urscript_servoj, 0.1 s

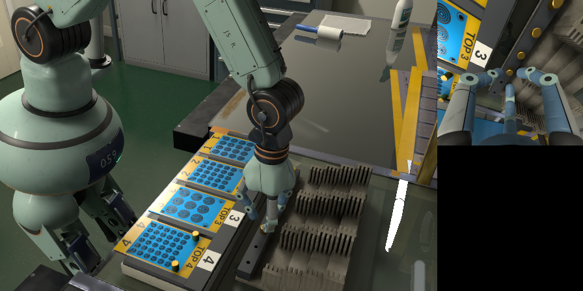R joints 10 38 101 2 34 -9, 487 -90 852, 0 0 -100, 100 -6 0, 28, tips 0 -22 146, 19 11 147, -19 11 147. Torso joints 284. Base. Camera 613 -677 1428, -29 77 -57, 93 36 1
servoj([0.1758, 0.6617, 1.7565, 0.0419, 0.5956, -0.1519])
rq_move(204)
set_thumb([0.000, -0.022, 0.146])
set_index([0.019, 0.011, 0.147])
set_middle([-0.019, 0.011, 0.147])
set_torso([0.284])
set_base([0.000, 0.000, 0.0000])

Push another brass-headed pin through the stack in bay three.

servoj([0.1770, 0.6705, 1.7587, 0.0437, 0.5839, -0.1538])
rq_move(220)
set_thumb([0.000, -0.018, 0.146])
set_index([0.014, 0.009, 0.147])
set_middle([-0.014, 0.008, 0.147])
